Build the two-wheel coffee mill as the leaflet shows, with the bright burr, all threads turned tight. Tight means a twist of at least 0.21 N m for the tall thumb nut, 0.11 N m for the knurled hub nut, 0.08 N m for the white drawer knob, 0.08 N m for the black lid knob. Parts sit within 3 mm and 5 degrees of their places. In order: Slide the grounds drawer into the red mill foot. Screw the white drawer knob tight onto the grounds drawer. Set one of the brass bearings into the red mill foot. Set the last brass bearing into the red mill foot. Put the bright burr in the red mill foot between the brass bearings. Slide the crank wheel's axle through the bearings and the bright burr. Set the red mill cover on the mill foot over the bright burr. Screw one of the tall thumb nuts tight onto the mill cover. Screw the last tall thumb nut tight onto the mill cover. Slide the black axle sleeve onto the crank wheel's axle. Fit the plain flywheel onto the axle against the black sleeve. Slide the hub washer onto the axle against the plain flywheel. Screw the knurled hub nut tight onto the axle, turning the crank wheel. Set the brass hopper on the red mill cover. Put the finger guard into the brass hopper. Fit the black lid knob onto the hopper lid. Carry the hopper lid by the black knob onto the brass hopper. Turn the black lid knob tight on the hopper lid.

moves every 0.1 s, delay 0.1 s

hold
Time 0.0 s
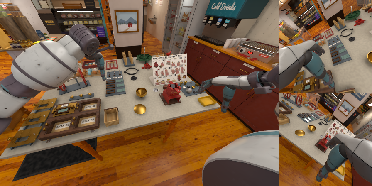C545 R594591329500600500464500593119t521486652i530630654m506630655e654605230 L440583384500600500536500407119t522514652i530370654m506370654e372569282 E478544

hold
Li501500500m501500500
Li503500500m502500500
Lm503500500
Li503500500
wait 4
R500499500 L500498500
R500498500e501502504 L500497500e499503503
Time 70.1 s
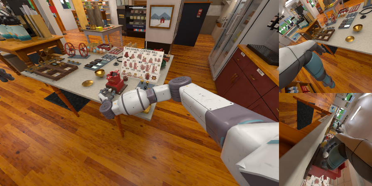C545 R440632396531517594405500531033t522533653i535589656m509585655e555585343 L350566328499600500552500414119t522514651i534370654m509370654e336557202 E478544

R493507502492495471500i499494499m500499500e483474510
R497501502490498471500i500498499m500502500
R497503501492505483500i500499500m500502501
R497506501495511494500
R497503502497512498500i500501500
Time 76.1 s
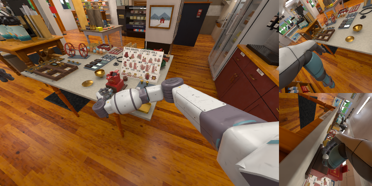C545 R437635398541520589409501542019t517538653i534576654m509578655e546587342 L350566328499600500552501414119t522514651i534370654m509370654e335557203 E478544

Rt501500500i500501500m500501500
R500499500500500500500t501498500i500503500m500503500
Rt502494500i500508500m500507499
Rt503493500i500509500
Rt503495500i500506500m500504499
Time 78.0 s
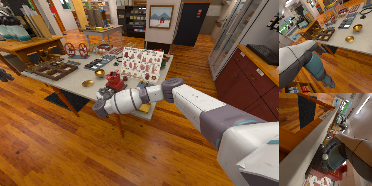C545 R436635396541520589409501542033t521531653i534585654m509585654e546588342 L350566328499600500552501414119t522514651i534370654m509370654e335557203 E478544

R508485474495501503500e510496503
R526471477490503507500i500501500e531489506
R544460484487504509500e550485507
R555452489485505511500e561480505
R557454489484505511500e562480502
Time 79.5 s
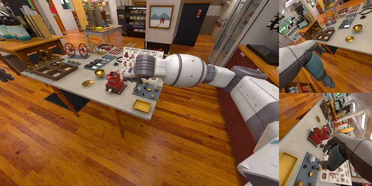C545 R501596380527586544421494561036t522530653i534586654m509587654e623564326 L350566328500600500552501414119t522514651i534370654m509370654e335557203 E478544

R553533538484505511500e545491466
R553535538484505511500e536494470
R552534539484505511500e529494474
R551535538485504511500e522496479
R547531535487504510500e515498485
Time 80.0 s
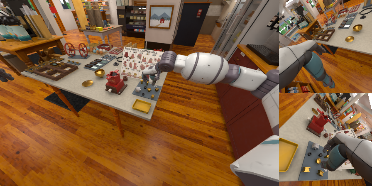C545 R527613397512598517427498568036t522530653i534586654m509587654e640560312 L350566328499600500552501414119t522514651i534370654m509370654e335557203 E478544

R541528529488504509500e509501490
R529519521492503506500e505501494
R518513513495502504500
R507507505
hold
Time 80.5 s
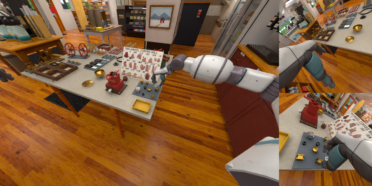C545 R542624407500600501430500572036t522530653i534586654m509587654e642561309 L350566328499600500552501414119t522514651i534370654m509370654e335557203 E478544

hold
hold
R500500500
hold
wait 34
R500505499
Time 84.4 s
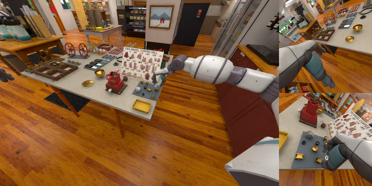C545 R542624407500600501430500572036t522530653i534586654m509587654e642561309 L350566328499600500552501414119t522514651i534370654m509370654e335557203 E478544

R499512499
R498521498499501500500
R498525499
R499525499
R500522500i500499500m500499500
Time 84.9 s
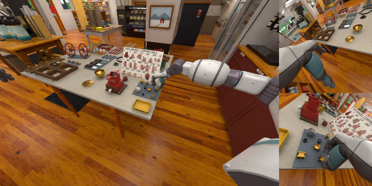C545 R542633406500600500431500572036t522530653i534586654m509587654e641564310 L350566328499600500552500414119t522514651i534370654m509370654e335557203 E478544

R501516499t500504500i500496500m500495500
R500510500
Ri500496500m500495500
R500502500t499503500i500496500m500495500
Ri500496500m500495500
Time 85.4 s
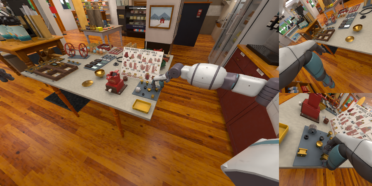C545 R542638407500600500431500572027t522534653i534582654m509581654e641565310 L350566328499600500552501414119t522514651i534370654m509370654e335557203 E478544

R500500500500501500500t500503500i500496500m500495500
Rt500503500i500496500m500495500
R500500499500500500500t500503500i500496500m500495500
Rt500503500i500496500m500498500
R500500500i500499499m500498499
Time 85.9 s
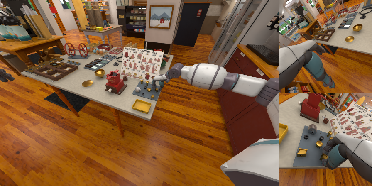C545 R542638406500600500431500572018t521536653i534576655m509575655e641565310 L350566328499600500552501414119t522514651i534370654m509370654e335557203 E478544

Rt501512497i499496498m500495497
Rt502520494i498492497m500491496
Rt502522493i498490497m499490495
Rt502522493i498489497m499489495
hold
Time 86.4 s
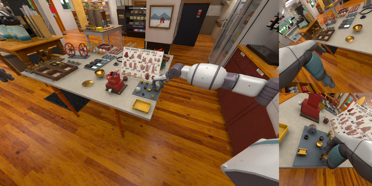C545 R542638406500600500431500572015t522539653i533576654m509574654e641565310 L350566328499600500552500414119t522514651i534370654m509370654e335557203 E478544

hold
R500493500
R499485500
R494473501500499500500
R486465502500498500500e495491508
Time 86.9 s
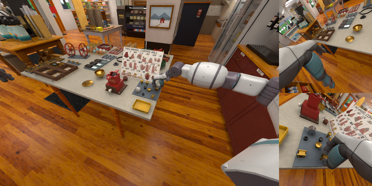C545 R541633406500600500431500572015t521539653i533575654m509574654e641564310 L350566328499600500552500414119t522514651i534370654m509370654e335557203 E478544

R467462505500496500500e483496519
R449465507500495500500e471502528
R438469508500493500500e461507534
R437468510500493499500e457504535
R438467509500493499500e454502535
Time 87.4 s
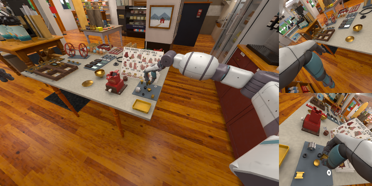C545 R518616410501600500424500565015t521539653i533575654m509574654e627564323 L350566328499600500552500414119t522514651i534370654m509370654e336557203 E478544

R437466508500493500500e452500533
R438467508500493500500e450497531
R438468508501493500500e448495529
R438468509501493500500e447493527
R437470509501493501500e444490526
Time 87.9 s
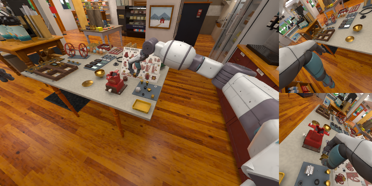C545 R487600415501600500417501556015t521539653i533575654m509574654e602563339 L350566328499600500552500414119t522514651i534370654m509370654e335557203 E478544

R436473509500493501500
R435478508500493500500
R434486508500494500500
R433492509501494500500
R434500509501494500500e434494509
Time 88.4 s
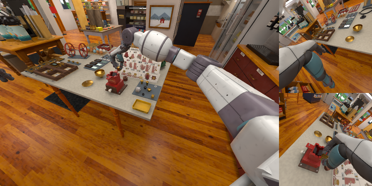C545 R458590419501600499412501547015t521539653i533575654m509574654e577559348 L350566328499600500552500414119t522514651i534370654m509370654e335557203 E478544

R440504509501494500500e439495504
R460514506501496501500e460502501
R482520503
R498518501
hold
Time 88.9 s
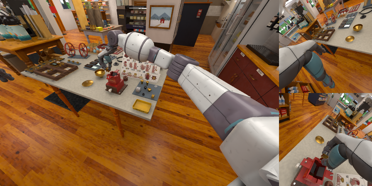C545 R437596423501600500408501540015t521539653i533575654m509574654e552560350 L350566328499600500552500414119t522514651i534370654m509370654e336557203 E478544

R502500500501500500500
hold
hold
hold
hold
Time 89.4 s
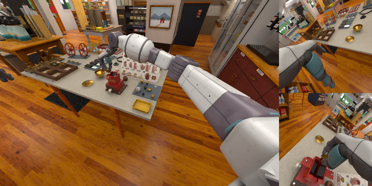C545 R437596423501600501408500540015t521539653i533575654m509574654e553560350 L350566328499600500552500414119t522514651i534370654m509370654e336557203 E478544

hold
R501500500
hold
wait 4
Rt501522493i499490497m499490496
hold
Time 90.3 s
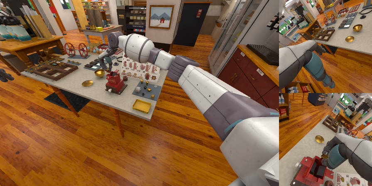C545 R437596423501600501408500540015t521539653i533575654m509574654e553560350 L350566328499600500552501414119t522514651i534370654m509370654e335557203 E478544

R500500500
hold
hold
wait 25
R500500500498500499500
R500502500497499498500
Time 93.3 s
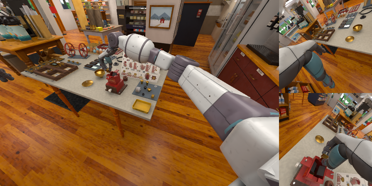C545 R437596423501600501408501540015t521539653i533575654m508574654e552560350 L350566328499600500552501414119t522514651i534370654m509370654e335557203 E478544

R500503500
R500505500
R500505500
R500506499
R500505499
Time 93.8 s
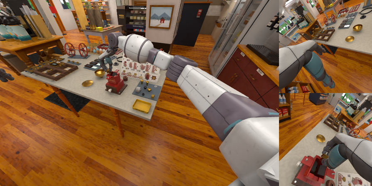C545 R437599423503600498408503539015t521539653i533575654m508574654e551561350 L350566328499600500552500414119t522514651i534370654m509370654e335557203 E478544

R500506500
R500506500
R500507500
R500500500t504521493
hold
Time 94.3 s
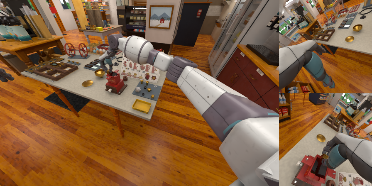C545 R437600423502600498408503539015t520539653i533575654m508574654e551562350 L350566328499600500552501414119t522514651i534370654m509370654e335557203 E478544

hold
R500500500
hold
hold
hold
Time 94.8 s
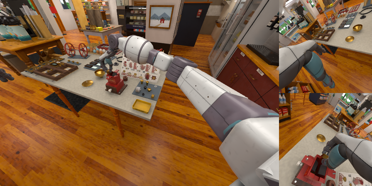C545 R437600423502600498408503539015t521539652i533575654m508574654e551561350 L350566328499600500552501414119t522514651i534370654m509370654e335557203 E478544

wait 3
R500501500
hold
R500501501
R501501502
R501501503
R501501503
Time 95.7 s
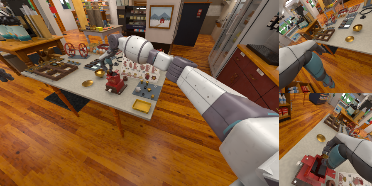C545 R438600423502600498408503539015t521539652i533575654m509574654e551561350 L350566328499600500552501414119t522514651i534370654m509370654e335557203 E478544

hold
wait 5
R500501501
R500502501
R500503500
R500504499
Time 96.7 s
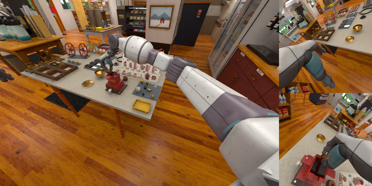C545 R438600423502600498408503539015t521539652i534575654m509574655e551562350 L350566328499600500552501414119t522514651i534370654m509370654e335557203 E478544

R500504499
R499504499
hold
hold
R500500499
